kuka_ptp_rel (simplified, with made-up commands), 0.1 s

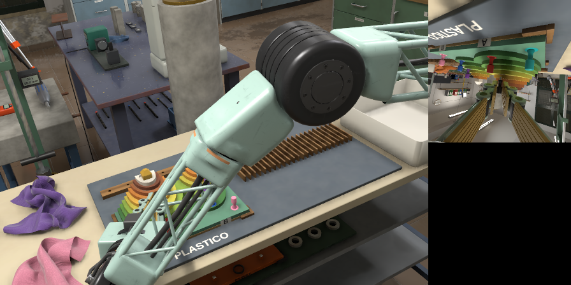R joints -55 80 60 -68 91 -37, 791 550 107, 60 -77 -22, 79 61 1, 12. Torso joints 240. Camera 116 1029 751, 59 -62 -52, -75 -65 -9

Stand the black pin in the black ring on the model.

PTP_REL {A1 -0.02, A2 0.13, A3 -0.12, A4 -0.11, A5 0.17, A6 -0.20}
GRIP(0.0)
